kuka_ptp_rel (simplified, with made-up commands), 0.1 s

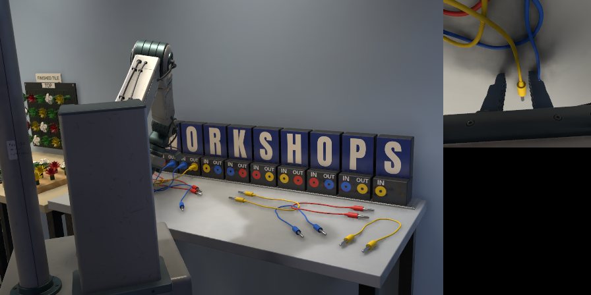R joints 31 49 14 89 14 60 -134, 570 -109 896, -11 45 -88, -97 -25 -1, 30. Torso joints 544. Base. Camera -926 19 1371, 94 -26 -23, -28 -96 -5

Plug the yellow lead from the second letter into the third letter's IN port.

PTP_REL {A1 0.03, A2 -0.25, A3 0.08, A4 0.54, A5 0.04, A6 -0.28, A7 -0.01}
